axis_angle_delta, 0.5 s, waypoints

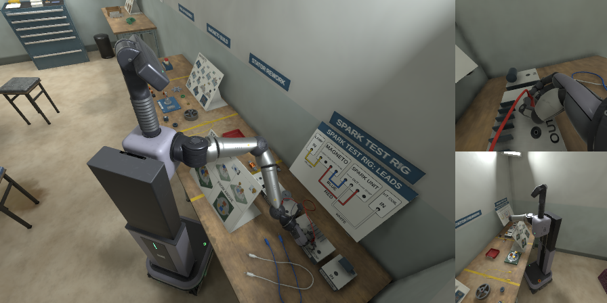R 20 -704 67, 26 -83 -49, -95 -31 2, 2, tips 17 29 90, 15 51 91, 6 37 61, -8 34 54. Base. Camera -432 -428 986, 66 19 -73, 30 -95 3

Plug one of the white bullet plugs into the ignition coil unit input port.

position: -0.2 0.5 1.1; rotation: 0.80 0.03 0.60 0.1; gripper: 1.3; thumb: -0.4 -0.8 0.1; index: -0.1 0.7 0.1; middle: 0.0 0.0 0.1; ring: 0.0 0.0 0.1
base: 0.0 0.0 0.0
